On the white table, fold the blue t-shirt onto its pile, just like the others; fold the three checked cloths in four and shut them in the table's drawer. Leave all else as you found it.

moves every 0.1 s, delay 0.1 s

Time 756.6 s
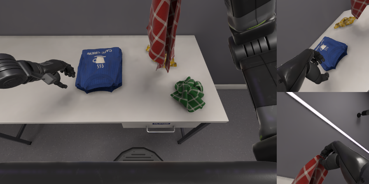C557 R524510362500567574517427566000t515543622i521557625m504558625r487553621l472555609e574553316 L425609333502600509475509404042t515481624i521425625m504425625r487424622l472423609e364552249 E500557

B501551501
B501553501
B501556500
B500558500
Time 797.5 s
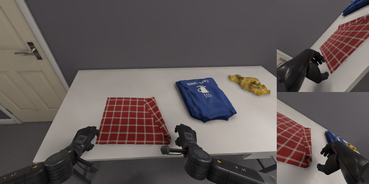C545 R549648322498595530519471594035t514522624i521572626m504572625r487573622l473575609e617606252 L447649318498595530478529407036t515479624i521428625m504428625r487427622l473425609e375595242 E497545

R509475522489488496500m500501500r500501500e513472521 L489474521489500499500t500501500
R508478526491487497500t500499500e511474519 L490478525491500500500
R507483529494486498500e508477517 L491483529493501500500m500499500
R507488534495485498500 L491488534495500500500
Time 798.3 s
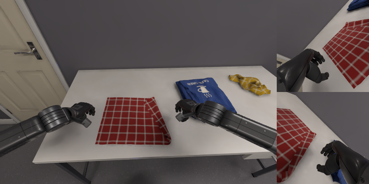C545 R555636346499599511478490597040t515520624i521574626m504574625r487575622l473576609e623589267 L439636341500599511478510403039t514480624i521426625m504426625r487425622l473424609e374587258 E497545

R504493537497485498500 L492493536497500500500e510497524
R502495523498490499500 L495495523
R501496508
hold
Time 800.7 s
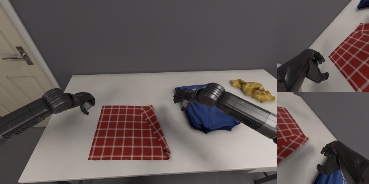C545 R556634358500600507462494592040t515520624i521574626m504574625r487575622l473577609e620586275 L436634352500600507478506403039t514480624i521426625m504426625r487425622l473423609e378586266 E497545

hold
R490503501499493499500t500502500i500498500m500499500r500498500l500498500 L502503504500498500500
R481506503499486499500t500507499i500496499m500498499r500496500l500496500 L505507508499496500500
R476508503499482499500t500501500i500499500m500499500 L506509510499496500500
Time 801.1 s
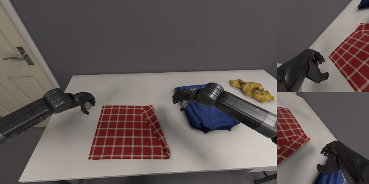C545 R554634358500600506456494590038t515521624i521573626m504574625r487574622l473575609e620586276 L437634354499600507480507402039t514480624i521426625m504426625r487425622l473423609e378586267 E497545

R476507503498482498500t500504500i500497500m500499500r500496500l500496500 L505509510499496500500
R476507502498482498500t500500501i500498500m500499500r500498500l500499500 L505508509499495500500
R476507502499482499500t500504500i500495500m500495500r500496500l500496500 L505508508500495500500i500501500
R476508502499482499500i500496500 L505508508500495499500
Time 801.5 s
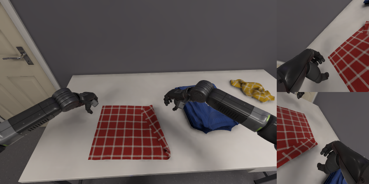C545 R544638359501600504435498576032t515524625i521570625m504572625r487569622l472572609e614588282 L439638357499600505486505401039t514480624i521426625m504426625r487425622l473423609e383590271 E497545

R476507502498483498500t500505500i500495500m500496500r500496500l500495500 L505509508499495500500
R476507502498482498500m500495500 L505508509499495500500
R475508502498482499500t500503499m500499500r500496500l500496500 L505508510500496500500
R476508502499482499500t500507498i500496499m500498500 L505508509500496500500
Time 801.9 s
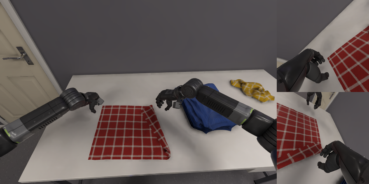C545 R534642360503600502418501557021t515529625i521565625m504566625r487565622l472566610e607590289 L441642361499600504493504400039t515480624i521427625m504426625r487425622l473423609e387593274 E497545

R476507502499482498500t500504500i500495500m500496500r500496500l500496500 L506509508499496500500m500501500r500501500l500501500
R477507502499482498500l500498500 L506508508499495500500
R477508502498483498500t500501501i500496500m500495500r500496500l500497500 L505508509500495500500
R476508502498483498500t500503500m500495500 L505508510500495500500
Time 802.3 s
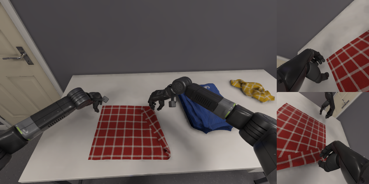C545 R525645361505600500406504534013t515533624i521560625m504562625r487560622l472562610e597591296 L443646365499600502499502400038t515480624i521427625m504427625r487426622l473424609e392595278 E497545

R477509502498483498500t500503499m500499500r500497500l500496500 L505510509499496499500
R478511503499482498500t500501500m500498500 L506511510499496500500
R480514503500482498500t500501500m500499500r500496500l500495500 L507513511499496500500
R481517503500482498500t500505498i500498499m500498499 L508515512499496500500
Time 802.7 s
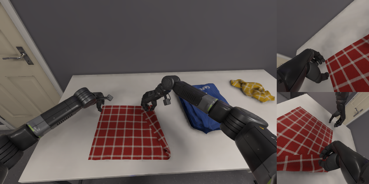C545 R515650363508600500401508510007t516536624i521558625m504559625r487557622l472558610e584592302 L446651369500600501505501400038t515480624i521427625m504427625r487426622l473424609e398598281 E497545

R484518503500484498500t500503500i500496500m500496500r500496500l501495500 L507516511
R490512502500489498500t499502501i500497501m500496501r500496500 L505511507500498500500
Ri500497501m500496501
Rt500503501i500496500m500495500
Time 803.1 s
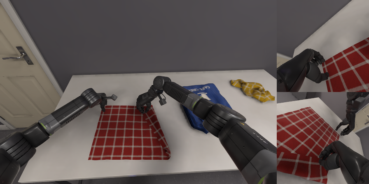C545 R510656364511599501401511491001t515539624i521555626m504555626r487552622l473553610e571593306 L448657373500600500509500400038t515480624i521427625m504427625r487426622l473424609e404600284 E497545

Rt500503499i500498499m500498499
Rt501509497i499495498m500497498
R500499499t501514495i499492497m500496498
R500500499t501510497i499493498m500497499 L501500500
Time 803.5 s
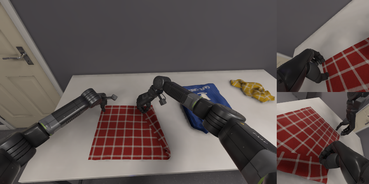C545 R510656364511599501401511491000t515542624i521552625m504551624r487551622l473553610e571592306 L448657373500600500509500400038t515480624i521427625m504427625r487426622l473424609e404600284 E497545

R500505499t501503499i500497499m500499500 L501505499501501500500
R501510499 L501511499503501500500
R500512499t501502499i500497499 L500513498
R500510499 L500511499
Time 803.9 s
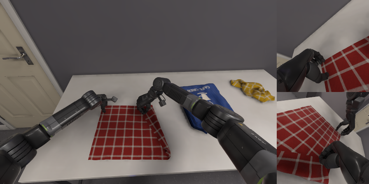C545 R510659364511599501401511491000t515542624i521552625m504550625r487551622l473553610e570593306 L448660374500600502508502400038t515480624i521427625m504427625r487426622l473424609e404601283 E497545

R500507499 L500508499
R501506499 L500506499
L501503499
Rt501504499r500496500l500498500
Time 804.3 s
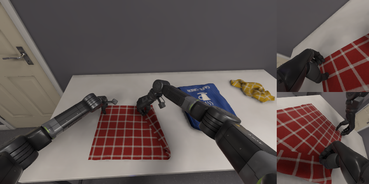C545 R510663364511599501401511491000t515542624i521552625m504550625r487551622l473553610e568595306 L448663374500600503508503400039t514480624i521427625m504427625r487426622l473424609e405603283 E497545

Rt501509497i500494498m501498499l500496500 Lt501499500
Rt502514495i499492497m501497499
hold
Ri499492497 Lt502499500
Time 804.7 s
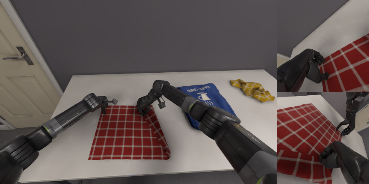C545 R510663364511599501401511491000t514544624i521552626m504550625r487547622l473549610e568595306 L448663374500600502508502400038t514480624i521427625m504427625r487426622l473424609e406603283 E497545

hold
hold
R500499498
Lt502499500
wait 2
R507499502 Lt502499500
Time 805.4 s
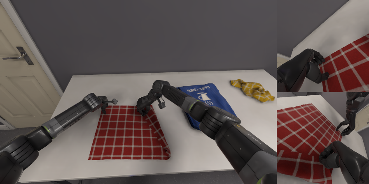C545 R510662364511599501401511491000t514544623i521552626m504550625r487547622l473549610e568595306 L448663374500600502508502400038t515480624i521427625m504427625r487426622l473424609e406603283 E497545

R513499504
R516499505
R516499505 Lt502499501
R516499505500501500500e506495502
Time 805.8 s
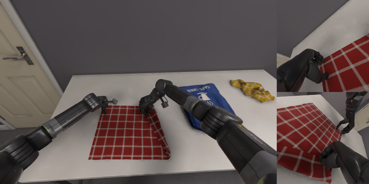C545 R514663366511599501401511491000t514544623i521552626m504550625r487547622l473549610e569595306 L448663374500600502508502400038t515480624i521427625m504427625r487426622l473424609e406603283 E497545

R516499505 Le499498501
R515499505500501500500
R515499505500502500500
R515499504500502500500
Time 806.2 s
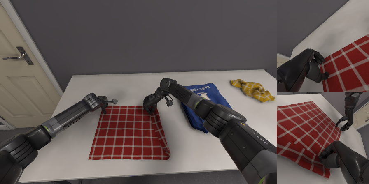C545 R520662368510599501401510493000t514544623i521552626m504550625r487547622l473549610e571593306 L448663374500600502508502400038t515480625i521427625m504427625r487426622l473424609e405602284 E497545

R515499504500502500500
R509499502
R504499501 Lt503499499
hold
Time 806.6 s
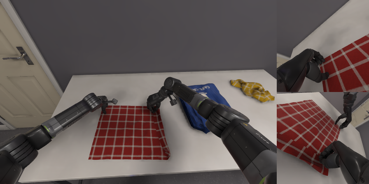C545 R525662370510599500401510495000t514544623i521552626m504550625r487547622l473549610e573592306 L448663374500600502508502400038t515480625i521427625m504427625r487426622l473424609e405602284 E497545

hold
Lt501500500
R501499499
R506499500500501500500
R512499501500502500500 Lt500501501
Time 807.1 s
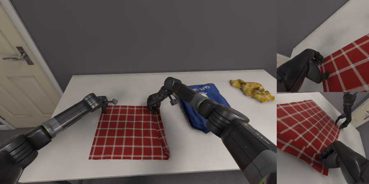C545 R526662370510599500401510495000t514544623i521552626m504550625r487547622l473549610e573592306 L448663374500600502508502400037t516479624i521427625m504427625r487426622l473424609e405602283 E497545

R515499502
R516499502500502500500
R515499502500502500500
R515499501500502500500 Lt500501500
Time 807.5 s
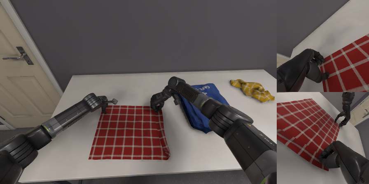C545 R531662371510599500401510498000t514544623i521552626m504550625r487547622l473549610e575592305 L448663374500600503508502400037t516479625i521427625m504427625r487426622l473424609e405602283 E497545

R515499501501502500500 Lt500502500
R515499501501502500500
R515498500500502500500 Lt499502500
R515498500500502500500
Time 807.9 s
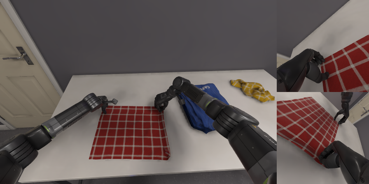C545 R537662372510599500401510500000t515544623i521552626m504550625r487547622l473549610e579592304 L448663374500600503508503400038t516479624i521427625m504427625r487426622l473424609e405602283 E497545

R516498500500502500500
R515497500500502500500
R514496500500503500500
R513497500
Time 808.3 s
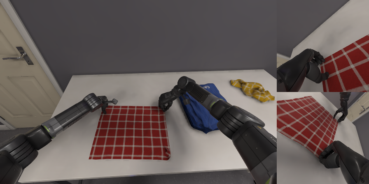C545 R543662372510599500401510503000t515544623i521552626m504550625r487547622l473549610e582592303 L448663374500600503508503400038t515480624i521427625m504427625r487426622l473424609e405602283 E497545

R508498499
hold
hold
Rr500504500l500503500 Lt500502501
Rt501503499i500497499m500499500l500504500
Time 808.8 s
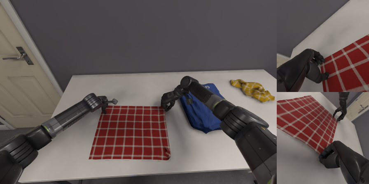C545 R546661372510599500401510505000t515544623i521552626m504550625r487547622l473549610e584592302 L448663374500600503508503400038t515479624i521427625m504427625r487426622l473424609e405602283 E497545

R499496498t501501499i500498499m499500500
R496487492500501502500t500498500i500501500m500502500r500504500l499504500
R493478485500501503500t500497500i500502500m500503500l500504500 Lt499503500
R491478477500501503500t500490500i501512501m500507500r501508500l500506499e529498486
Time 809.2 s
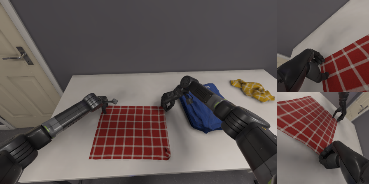C545 R546660371510600500401510505000t515542624i522552626m504551625r487551622l473553610e586592302 L448663374500600503508503400038t515479625i521427625m504427625r487426622l473424609e405602283 E497545

R491484471500500502500t500495501i500504500m500505500r500504500l500504500e529498484
R492491465500501502500t500492500i499506499m500508500r500508500l500506500
R492495462t501497500i499501499m500504500r500504500l500505500
R493496461t501493500i499507500m500508500r500508500l500508500
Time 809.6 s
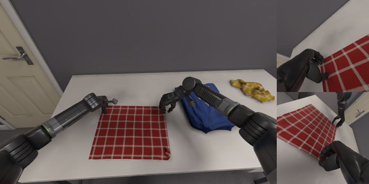C545 R542653360506600500400506506009t514535624i522559626m504558625r487559621l472559609e598591295 L448663374500600503508503400038t515480624i521427625m504427625r487426622l473424609e405602283 E497545

R493496462500501501500t500497500i500503500m500503500r500503500l500504500
R493496462499501502500t500493500i500507500m500508500r500507500l500508500 Lt500503500
R492497461499501502500t500497500i500502500m500503500r500502500l500504500
R493497461500501501500t500493500i500507500m500507500r500507500l500508500
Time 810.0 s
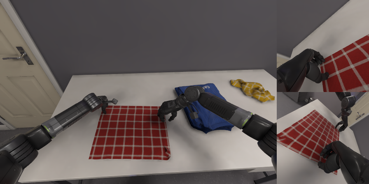C545 R539652345505600500400505508021t515529624i521565625m504565625r487566621l472567609e608592286 L448663374500600503508503400038t515480624i521427625m504427625r487426622l473424609e405602284 E497545

R494498461500501501500t500497500i500503500m500503500r500503500l500503500 Lt500502501
R495500461500501502500t500493500i500507500m500507500r500507500l500507500e517495481
R496501461500501502500t500497500i500502500m500503500r500502500l500502500
R497502461500502502500t500493500i500507500m500507500r500507500l500507500
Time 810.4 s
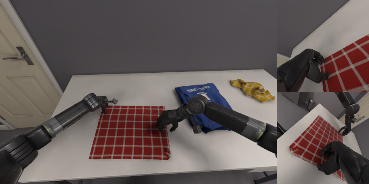C545 R537651329503600500400503509034t515523624i521571625m504571625r487572622l472574609e615591278 L448663374500600503508503400038t515480625i521427625m504427625r487426622l473424609e405602284 E497545

R497503461t500497500i500503500m500502500r500503500l500502500
R497503461499501501500t500492500i500507500m500507500r500507500l500506500
R497502464500501501500t500491500i500508500m500508500r500508500l500508500
R497500477500501501500
